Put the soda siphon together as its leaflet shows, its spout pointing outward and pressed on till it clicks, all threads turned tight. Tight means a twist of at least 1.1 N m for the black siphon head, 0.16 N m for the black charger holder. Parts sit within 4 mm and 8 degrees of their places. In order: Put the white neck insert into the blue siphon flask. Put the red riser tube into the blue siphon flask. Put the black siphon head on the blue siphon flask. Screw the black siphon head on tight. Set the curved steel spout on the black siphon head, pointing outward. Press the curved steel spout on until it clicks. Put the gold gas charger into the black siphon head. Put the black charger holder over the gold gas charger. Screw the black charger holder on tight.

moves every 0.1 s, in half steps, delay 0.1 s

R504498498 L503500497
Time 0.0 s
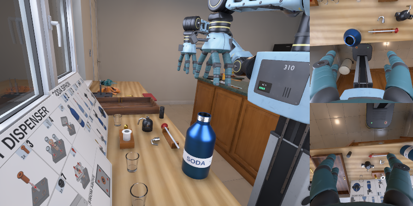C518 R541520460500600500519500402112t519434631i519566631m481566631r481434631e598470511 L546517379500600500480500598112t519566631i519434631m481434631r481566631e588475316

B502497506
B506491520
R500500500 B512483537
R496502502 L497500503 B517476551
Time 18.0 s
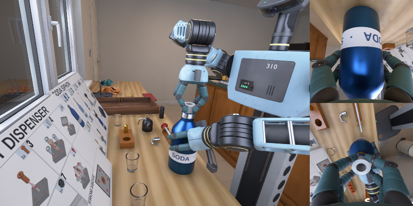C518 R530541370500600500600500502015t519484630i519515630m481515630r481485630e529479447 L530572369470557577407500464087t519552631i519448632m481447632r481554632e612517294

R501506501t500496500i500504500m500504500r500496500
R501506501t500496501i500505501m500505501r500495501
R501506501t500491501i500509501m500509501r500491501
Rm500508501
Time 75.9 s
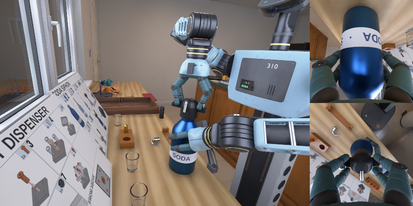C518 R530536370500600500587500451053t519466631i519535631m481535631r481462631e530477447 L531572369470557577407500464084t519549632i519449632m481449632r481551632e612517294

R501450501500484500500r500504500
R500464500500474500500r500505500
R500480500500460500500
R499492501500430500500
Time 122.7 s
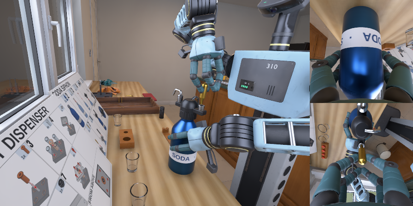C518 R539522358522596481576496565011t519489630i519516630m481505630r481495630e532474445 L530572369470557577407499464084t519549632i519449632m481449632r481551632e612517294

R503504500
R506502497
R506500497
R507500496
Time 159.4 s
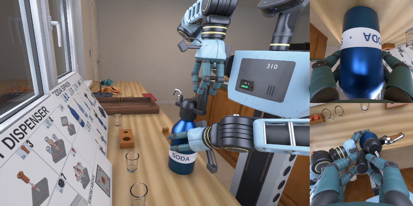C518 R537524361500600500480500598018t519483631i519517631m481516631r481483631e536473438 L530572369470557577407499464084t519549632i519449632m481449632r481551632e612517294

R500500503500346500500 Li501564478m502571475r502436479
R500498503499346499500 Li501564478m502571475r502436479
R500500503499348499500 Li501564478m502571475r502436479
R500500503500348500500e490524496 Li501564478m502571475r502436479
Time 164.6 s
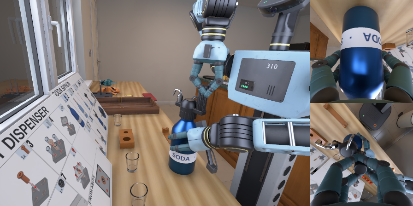C518 R537525361500600500588500453000t519491631i519498627m481512632r481503627e547461437 L531572369471557577406500465084t519549632i519449632m481449632r481551632e612517294

Rr500503499 Li502564478m502571475r502436479
R499494504500514500500 Li502564478m502571475r502436479
R499494504500526500500 Li502564478m502571475r502436479
R500494503499526501500m500482492 Li502564478m502571475r502436479
R500494503499518501500 Li502564479m502571475r502436479
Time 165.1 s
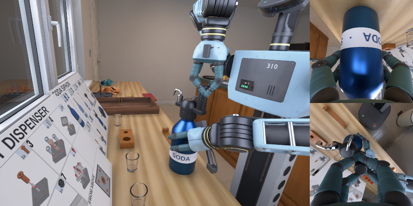C518 R537525361501600501586500449000t519491631i519498627m481513632r481504626e548461437 L531571369471557577406500465084t519549632i519449632m481449632r481551632e612517294

Li502564479m502571475r502436479
Ri500498499 Li502564479m502571475r502436479
Li502564479m502571475r502436479
Li502564479m502571475r502436479
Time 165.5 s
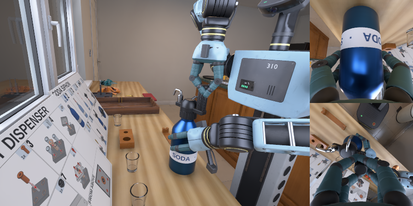C518 R537525361501600501582500443000t519490631i519497627m481513633r481505626e548461436 L531571368472557577406500465084t519549632i519449632m481449632r481551632e612517294

R500494503499494501500 Li502564479m502571475r502436479
R500494503499480501500 Li502564479m502571475r502436479
R500496503499474501500t500509496i500501500m500484493r500499500 Lt500474499i501536497m501540497r501464497
R500496503499480501500t500500498i500510502m500494496r500489502 Lt499500500i500500499m500499500r500499500
Rt500489500i500521504m500506498r500478504 Lt500502500i500498500m500498500r500502500
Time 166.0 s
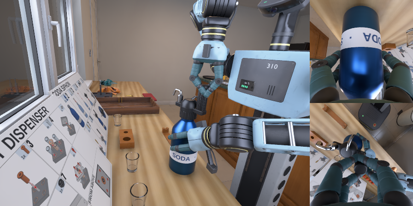C518 R537524361500600501587500451000t519491631i519498627m481512632r481503627e547461437 L531571368471557577406500465084t519550632i519449632m481448632r481551632e612517294

Rt499485501i500525505m500511499r500474505 Lt500504500i500496500m500497500r500504500
Rt499485501i500529505r500471506 Lt501511500i500490500m500491500r500510500
Rt500493500i500531505r500468506 Lt501515500i500488500m500488500r500513500
Ri500513501r500477502 Lt500511500i500491500r500510500
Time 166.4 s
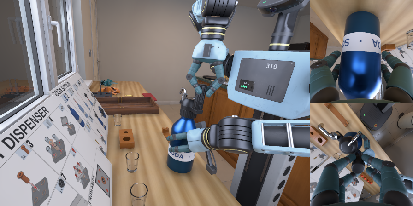C518 R536524361500600500589500455022t519477631i519515630m481520631r481487629e547461437 L530572369471557577407500464096t518556631i519443631m481442631r481557632e612518294

Ri500501500r500484501 Lm500496500r500504500
R502500504t500502499i500493499m500495499r500504499
Rt500505499i500489498m500491498r500517498 Lt500499500m500501500
Rt500505499i500490498m500490497r500520497
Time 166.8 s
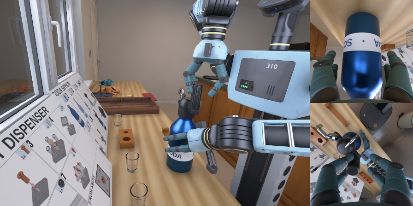C518 R537524361500600500589500455034t519476631i519525631m481523631r481466631e547461437 L530572369470557577407500464112t519567631i519434631m481433631r481566632e612517294

Rt500505499i500492498m500492497r500516497
Rt500498501i500504501m500507501r500499501
Rr500494502
Rm500509502r500493502
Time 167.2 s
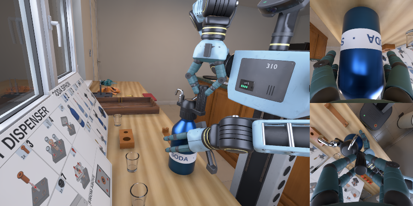C518 R537524361500600500589500455020t519481630i519517629m481515629r481483630e547461437 L530572369470557577407500464112t519566631i519434631m481434631r481566632e612517294

Rm500504501r500496501
R500498503r500499500 L501498501
R500492503e506498497 L504494496
R502484504 L508486486
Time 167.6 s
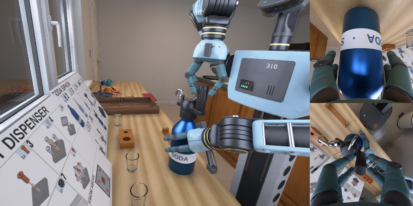C518 R537524361500600500589500455029t519477631i519522631m481523631r481477631e547461437 L530572369470557577407500464112t519566631i519434631m481434631r481566632e612517294

R502470504 L513474471
R503458506 L520464458
R500448511 L525456447
R501442520t500494500i500506500m500506500r500494500 L527452440
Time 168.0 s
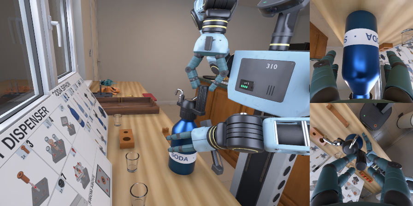C518 R537519361500600500589500455029t519477631i519523631m481523631r481477631e549460437 L533568363470557577407500463112t519566631i519434631m481434631r481566632e616516292

R498440531t500485500i500515500m500515500r500485500 L527452440
R497442538t500486500 L524454443e538478489
R497454538 L521462454
R497466533i500505500 L515472467
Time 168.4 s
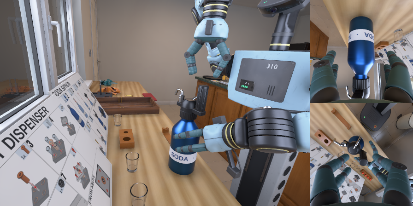C518 R536510366500600500589500455055t519464631i519535631m481535631r481465631e550457441 L537561353470557577407500463112t519566631i519434631m481434631r481566632e624513290

R499480521 L509482481
hold
hold
hold
